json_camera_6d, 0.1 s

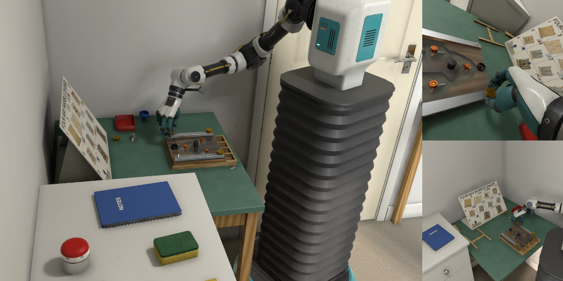R -160 -37 1921, -7 87 49, -43 42 -80, 26, tips 15 26 124, 23 68 126, 6 67 125, -10 40 64, -21 39 59. Base. Camera 978, 6 -87 -49
{"arm": {"position": [-0.160, -0.037, 1.921], "rotation": [0.901, 0.264, -0.345, -0.430, 0.421, -0.799], "gripper": 0.026, "thumb": [0.015, 0.026, 0.124], "index": [0.023, 0.068, 0.126], "middle": [0.006, 0.067, 0.125], "ring": [-0.010, 0.040, 0.064], "little": [-0.021, 0.039, 0.059]}, "base": [0.000, 0.000, 0.000]}

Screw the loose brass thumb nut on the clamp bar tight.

{"arm": {"position": [-0.161, -0.037, 1.920], "rotation": [0.997, 0.075, -0.010, -0.045, 0.487, -0.872], "gripper": 0.026, "thumb": [0.015, 0.026, 0.124], "index": [0.023, 0.068, 0.125], "middle": [0.006, 0.067, 0.125], "ring": [-0.010, 0.039, 0.065], "little": [-0.021, 0.039, 0.059]}, "base": [0.000, 0.000, 0.000]}
